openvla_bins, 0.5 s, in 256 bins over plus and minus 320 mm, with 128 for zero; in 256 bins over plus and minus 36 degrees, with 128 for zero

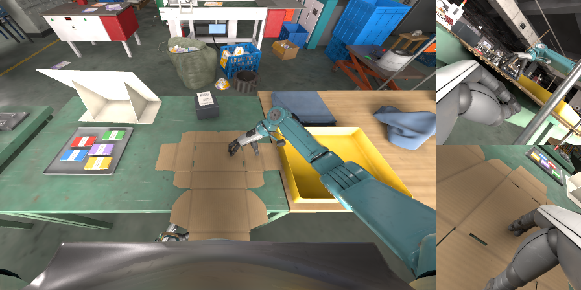R 120 39 662, 1 68 73, -100 -1 3, 96, tips 15 -12 123, 21 106 124, 6 105 124. L -74 308 530, 100 -1 0, 1 94 -35, 0, tips 12 -49 121, 21 -46 124, 2 -49 123. Base. Head 0 54. Camera 1379, 0 -58 -81

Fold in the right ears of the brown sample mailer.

128 128 128 128 128 128 255 128 128 128 128 128 128 127 129 129 129 128 128 128 128 128 0 128 127 128 128 128 128 128 128 128 128 128 128 128 128
